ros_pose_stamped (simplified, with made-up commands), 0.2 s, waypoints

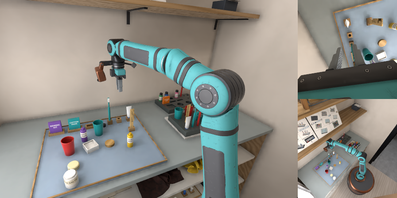R 731 184 227, 0 -3 -100, -100 1 0, 28. Camera -88 405 557, 81 -41 -42, -43 -90 5
pose: {position: {x: 0.7313, y: 0.1840, z: 0.2265}, orientation: {x: 0.705, y: -0.709, z: 0.009, w: 0.009}}
gripper: {position: 0.0276}

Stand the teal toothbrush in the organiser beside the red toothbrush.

pose: {position: {x: 0.7202, y: 0.2388, z: 0.2249}, orientation: {x: 0.702, y: -0.712, z: 0.002, w: 0.002}}
